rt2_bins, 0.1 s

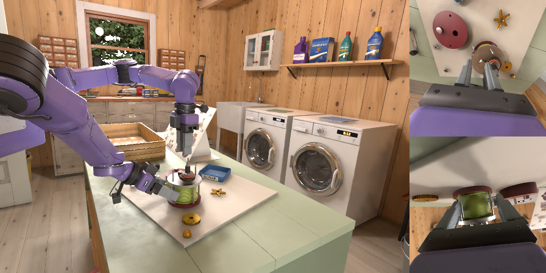R 492 203 52, 66 50 -56, -60 80 0, 80. L 530 264 171, 0 0 -100, 65 -76 0, 29. Base. Camera 651 -466 394, -7 97 -23, 100 8 4

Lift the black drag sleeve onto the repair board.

0 128 128 128 128 128 128 63 131 120 126 128 128 128 177 128 128 128
